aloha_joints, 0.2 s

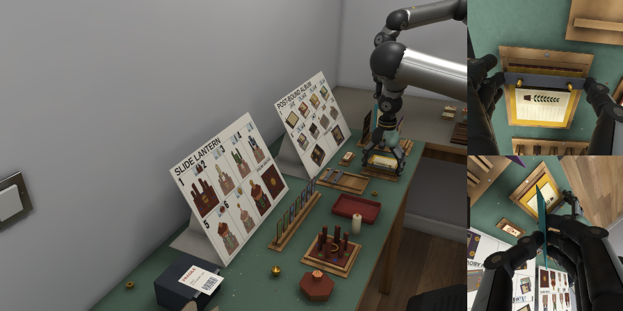R joints 115 46 -111 105 -64 40 11, 482 -141 207, -22 44 -87, -77 46 43, 0, tips 0 -9 145, 23 8 146, 0 7 147, -23 6 147. L joints 105 8 -118 106 -62 7 7, 442 6 37, -1 1 -100, 100 1 -1, 96, tips 0 58 147, 23 -64 147, 0 -56 148, -23 -64 147. Torso joints 709. Base. Camera 213 1349 785, 47 -75 -47, -86 -51 -5
[1.827, 0.132, -2.058, 1.850, -1.083, 0.129, 0.124, 0.76, 0.000, 0.058, 0.147, 0.023, -0.064, 0.147, 0.000, -0.056, 0.148, -0.023, -0.064, 0.147, 2.012, 0.799, -1.941, 1.831, -1.118, 0.707, 0.183, 0.00, 0.000, -0.009, 0.145, 0.023, 0.008, 0.146, 0.000, 0.007, 0.147, -0.023, 0.006, 0.147, 0.709, 0.000, 0.000, 0.000]

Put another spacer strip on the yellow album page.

[1.810, 0.129, -2.067, 1.845, -1.076, 0.112, 0.121, 0.65, 0.000, 0.053, 0.148, 0.023, -0.064, 0.146, 0.000, -0.050, 0.149, -0.023, -0.063, 0.147, 2.012, 0.799, -1.941, 1.832, -1.118, 0.707, 0.184, 0.00, 0.000, -0.005, 0.143, 0.023, 0.007, 0.146, 0.000, 0.003, 0.145, -0.023, 0.003, 0.146, 0.709, 0.000, 0.000, 0.000]
